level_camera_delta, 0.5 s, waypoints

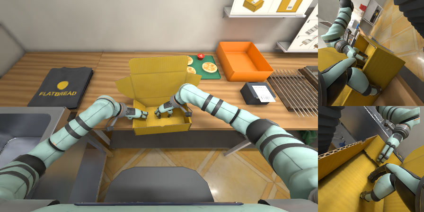R 27 590 336, -1 100 1, -100 0 -4, 36, tips 12 14 105, 18 63 106, 4 62 105. L -105 571 316, 4 96 26, -99 7 -10, 45, tips 12 -15 104, 18 -73 105, 4 -72 105. Base. Head 0 52. Camera 1426, 0 83 56, 100 0 0

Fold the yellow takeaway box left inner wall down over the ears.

R500511498499502499496t501503499i500500500m500500500 L500500498500500501474t502482497i500513499m500507500 B500500500
